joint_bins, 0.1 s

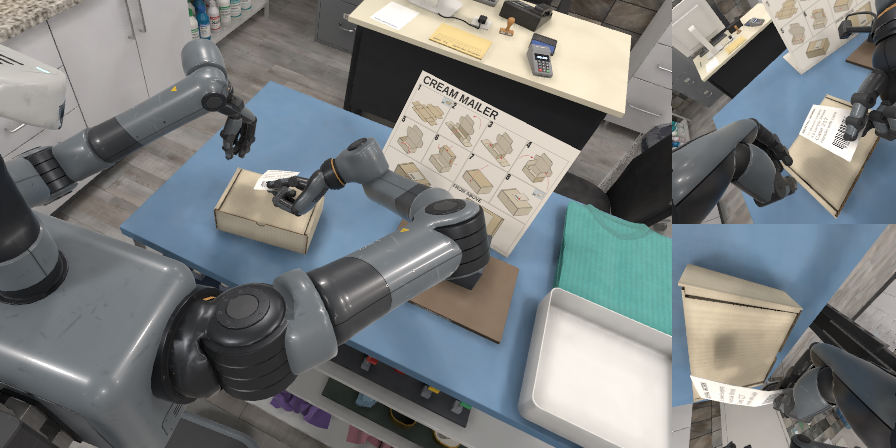R joints 80 61 -108 82 -15 65 -61, 531 -58 1016, 8 98 -19, -70 -9 -71, 0, tips 16 38 124, 24 48 124, 6 45 64, -14 42 57. L joints 47 25 -33 99 45 -102 37, 577 51 1045, -35 4 -94, -89 30 34, 14, tips 17 -32 123, 25 -62 125, 6 -63 125, -14 -63 121. Torso joints 726. Base. Camera -105 -315 1767, 62 10 -78, 31 -94 12

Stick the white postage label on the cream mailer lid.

122 126 129 125 131 127 126 0 128 128 128 128 128 128 128 128 128 128 128 128 128 128 128 127 128 128 128 39 128 128 128 128 128 128 128 128 128 128 128 128 128 128 128 128
